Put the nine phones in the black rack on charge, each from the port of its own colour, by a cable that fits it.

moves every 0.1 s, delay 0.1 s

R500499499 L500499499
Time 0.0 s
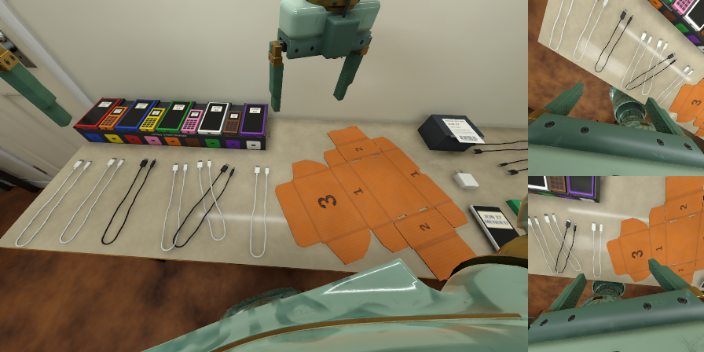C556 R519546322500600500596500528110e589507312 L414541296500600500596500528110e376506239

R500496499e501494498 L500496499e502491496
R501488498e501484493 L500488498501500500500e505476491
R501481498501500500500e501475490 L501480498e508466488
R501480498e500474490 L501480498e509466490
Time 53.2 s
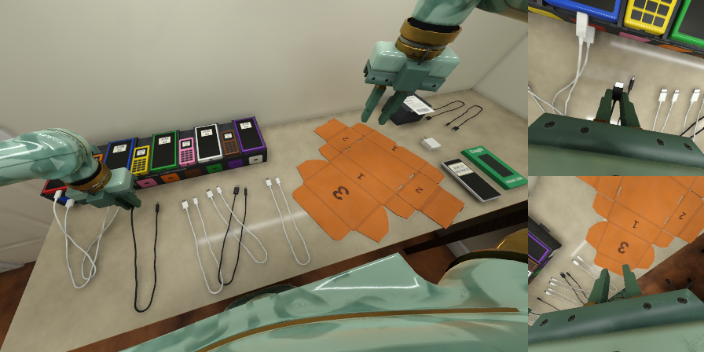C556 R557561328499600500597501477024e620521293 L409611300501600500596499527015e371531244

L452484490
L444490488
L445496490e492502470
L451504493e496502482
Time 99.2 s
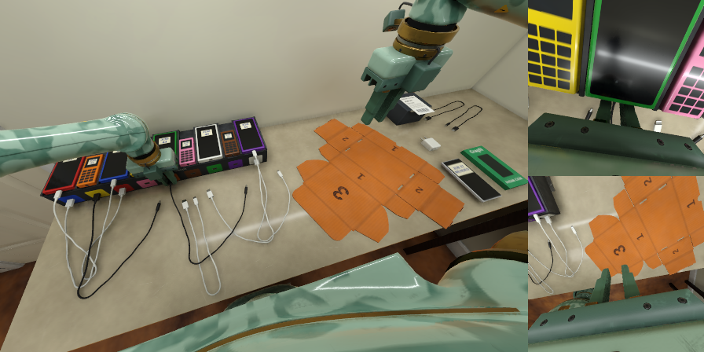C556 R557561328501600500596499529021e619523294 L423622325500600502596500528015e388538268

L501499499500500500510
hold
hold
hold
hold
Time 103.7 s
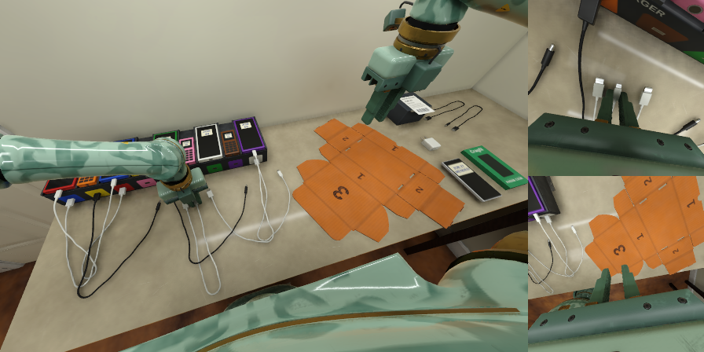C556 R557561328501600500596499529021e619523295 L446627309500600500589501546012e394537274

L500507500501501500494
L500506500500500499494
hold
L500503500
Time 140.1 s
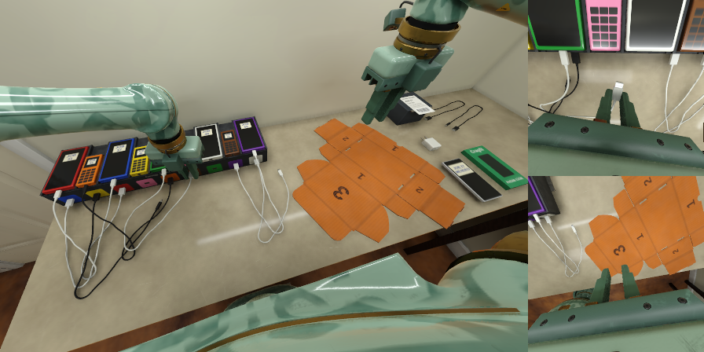C556 R557561328501600500596499529021e619523294 L451603318499600500599501510015e396525275

L529519505501486499500
L514531509501493499500
L502536512502497500500
L497534513
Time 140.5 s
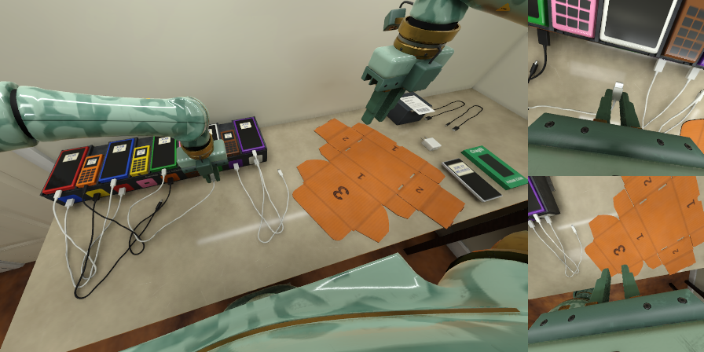C556 R557561328501600500596499529021e619523295 L461612321500600500596500527015e407528282

L496525513
L496516511
L497507509
L498502507
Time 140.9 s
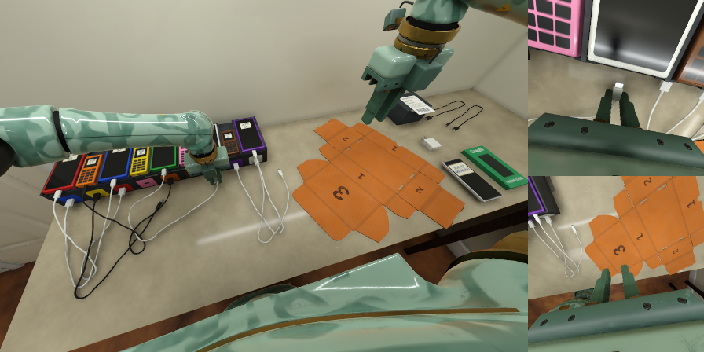C556 R557561328501600500596499529021e619523294 L460622326499600501596500528015e410537283

L499500505
L499500504
L499499503
L499499502
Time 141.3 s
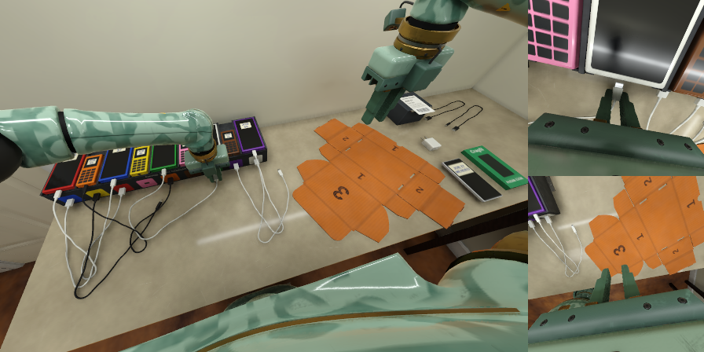C556 R557561328501600500596499529021e619523294 L459622329499600502596500528015e411538284

hold
hold
L500500500
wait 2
L500499501
L499498503
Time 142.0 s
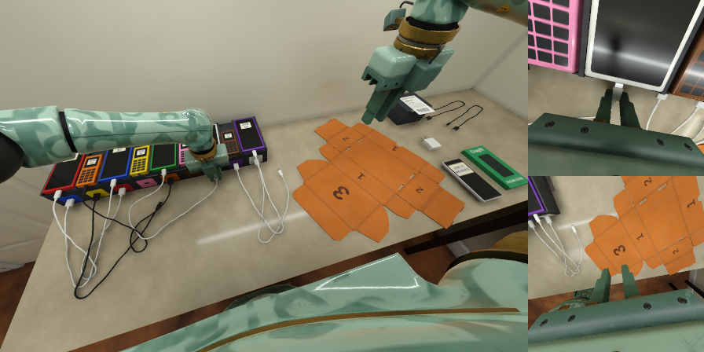C556 R557561328501600500596499529021e619523294 L459622329499600502596500528015e411538284

L499498505
L499498505
L498499506
L497499508501500500500
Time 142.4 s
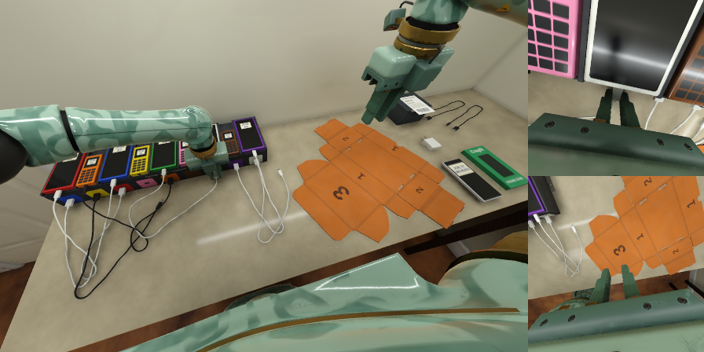C556 R557561328501600500596499529021e619523294 L459622331499600502596500528015e412538284

L498500507
L498499506
L498499505
hold
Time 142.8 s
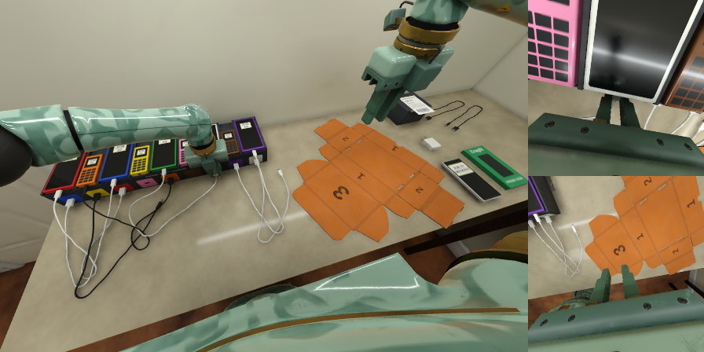C556 R557561328501600500596499529021e619523295 L458622333500600501596500527015e412539285

hold
L498499506
L498499507
L497499509
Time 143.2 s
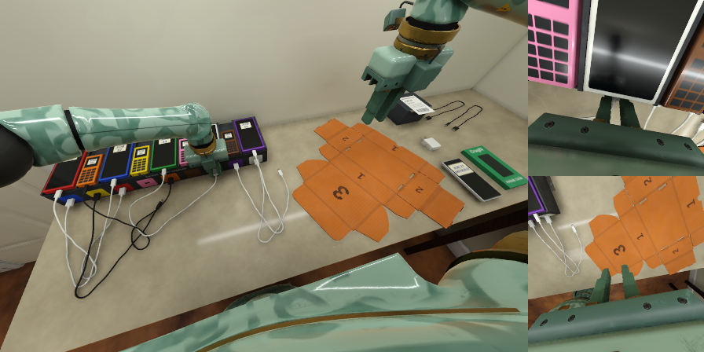C556 R557561328501600500596499529021e619523295 L458622334500600501596500527015e412539285

L497499509
hold
L498499507
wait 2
L498499505
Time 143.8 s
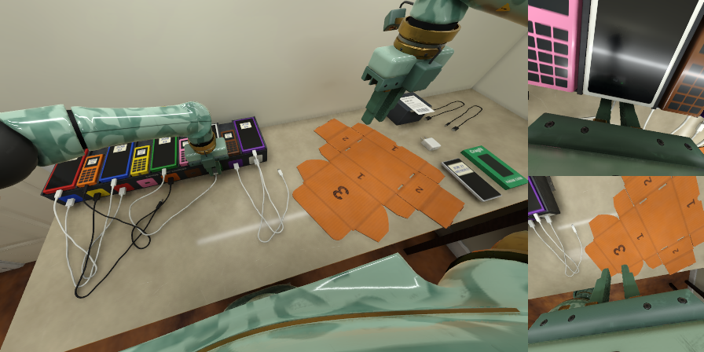C556 R557561328501600500596499529021e619523295 L458622335500600500596500528015e413540285

L499499503
L500499501e499495500
L500499499e500495500
hold
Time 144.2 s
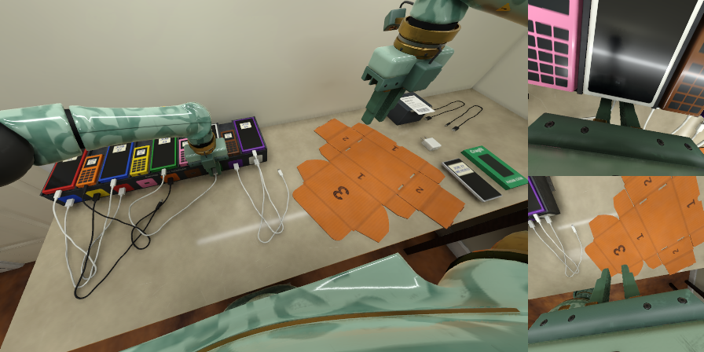C556 R557561328501600500596499529021e619523295 L458622334500600501596500528015e413539285

hold
hold
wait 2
L500499499500500500510
hold
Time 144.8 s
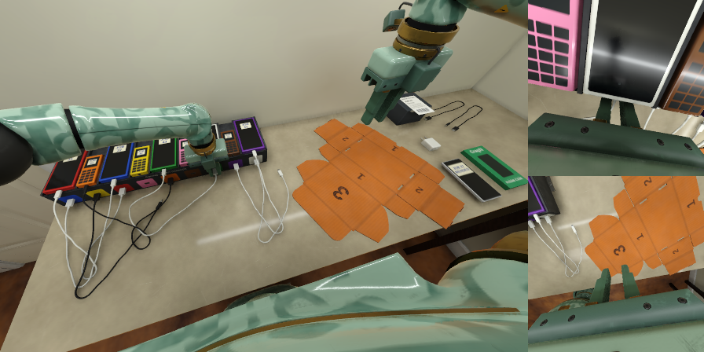C556 R557561328501600500596499529021e619523294 L458622334499600502596500528015e413539285

hold
hold
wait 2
R494506501 L500495499
R485515503 L501489498
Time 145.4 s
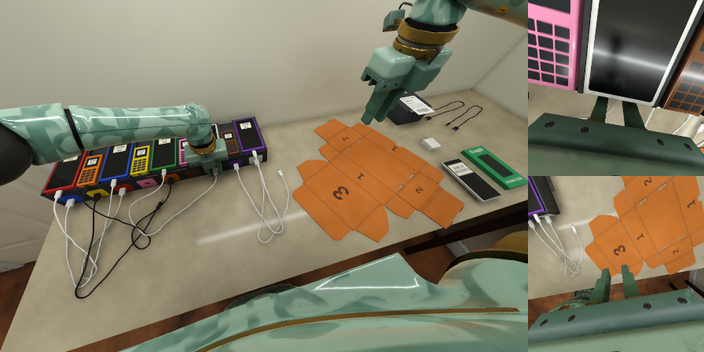C556 R557561328501600500596499529021e619523295 L458622334499600502596500528025e413538285

R472527506 L501480496
R462537508 L501472494
R456544509 L501461492499500500500
R453547510 L499454488498500500500
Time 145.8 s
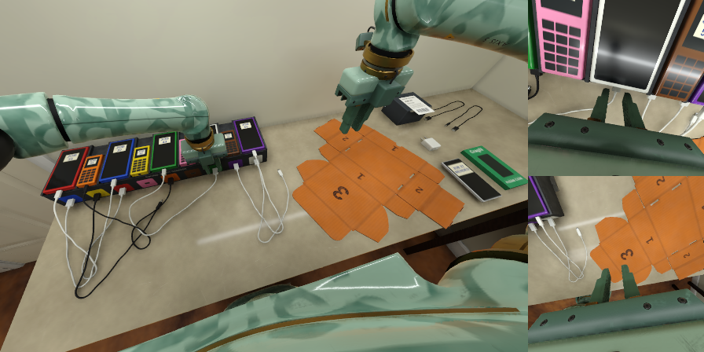C556 R547572331501600500596499528021e612525302 L458614333499600502596500528025e411533284

R453547510 L492453483
R453547510e461527527 L482457478
R456546509501499501500 L471465472498500499500
R462544508501497501500 L462471468
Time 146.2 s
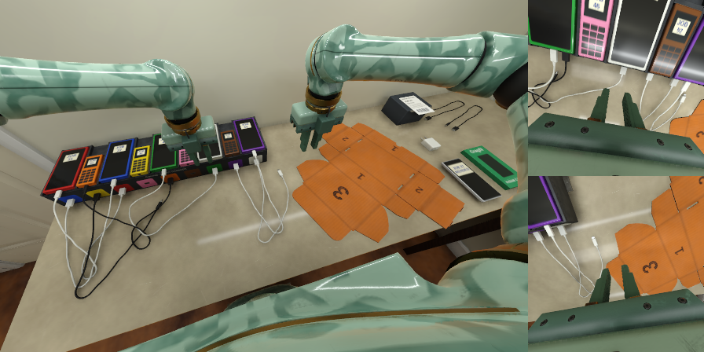C556 R527591335501600499596499529021e596533315 L455596326500600502596500527025e404521279

R472540506501495501500 L458474466
R480535504501494501500 L456475465
R488526502501495501500 L456475465499499501500
R492517502501496501500 L456475465
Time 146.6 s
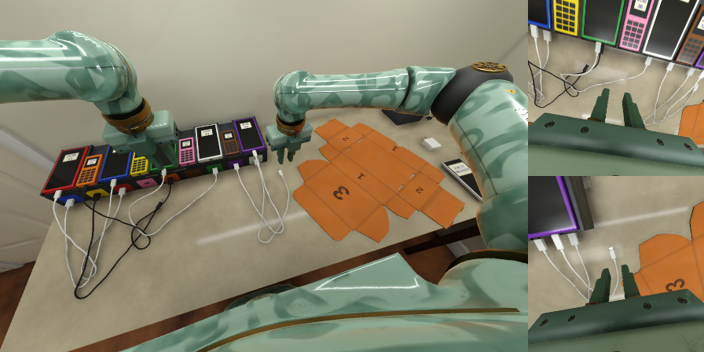C556 R515608338501600500594499534021e584543320 L439584313501600501596499527025e388513264

R496508501 L456475465
L456475466499500500500
R501500500500500500500 L456474466
L456475466
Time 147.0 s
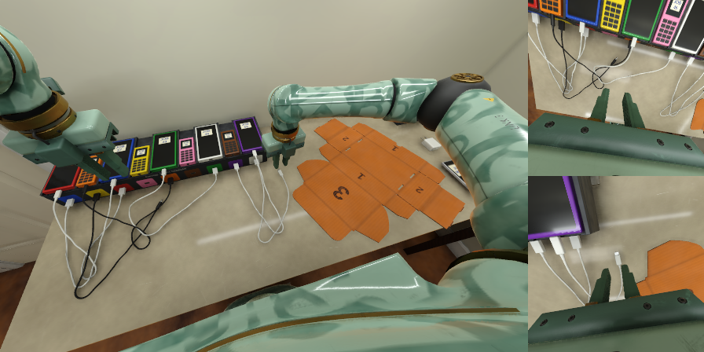C556 R513613338500600500593500538021e582547320 L421574299500600501596499528025e375511243

L458476467
L462478469
L470483476
L480489485
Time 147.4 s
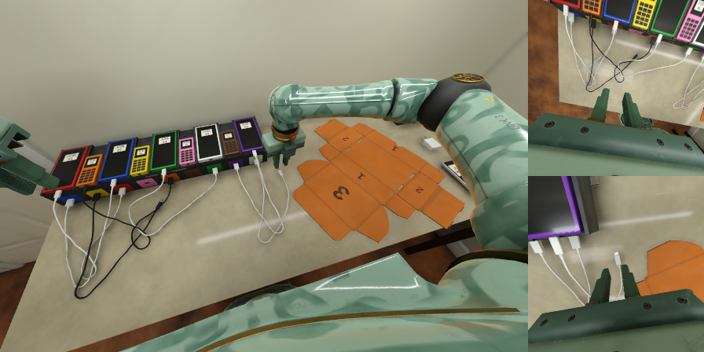C556 R513613338500600500593500538021e582547320 L404564286501600501596499528025e368514223

L490495493
hold
R500499499
L500499499
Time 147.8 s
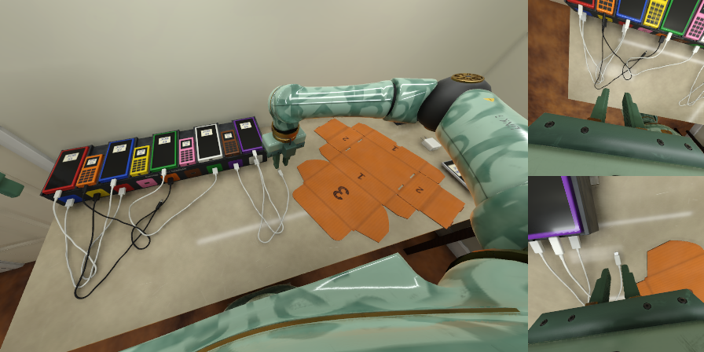C556 R513613338500600500593500538021e582547320 L399561282500600500596500528025e367516217

R500500499
R501504500
R502509500
R503516499500501500500
R503520498
